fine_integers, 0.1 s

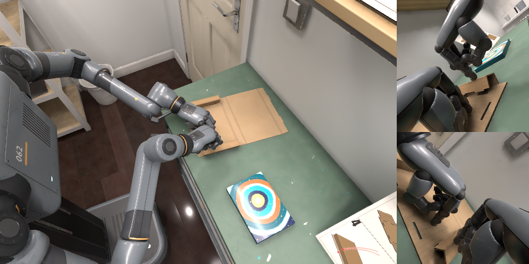R 543 -37 47, 35 -9 -93, 88 38 29, 0, tips 23 44 80, 23 47 124, 6 44 75, -13 40 67. L 556 27 14, 35 -41 -84, -53 66 -54, 0, tips 23 -44 81, 23 -46 124, 6 -44 75, -13 -40 67. Base. Camera 401 -412 756, 14 53 -84, 93 -36 -6
54322,-3709,4719,15713,23064,1689,0,2314,4384,8048,2348,4717,12382,560,4394,7470,-1310,4026,6680,55555,2683,1448,-9551,26736,-7696,0,2308,-4411,8070,2342,-4647,12351,560,-4361,7490,-1310,-4033,6723,0,0,0

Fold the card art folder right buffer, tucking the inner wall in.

54681,-3862,4092,15749,23117,1599,0,2340,4371,8026,2374,4612,12348,560,4397,7476,-1305,4024,6729,55562,2500,-938,-9656,26955,-7268,0,2306,-4423,8077,2243,-3700,11898,560,-4342,7506,-1294,-3993,6792,-2,0,1
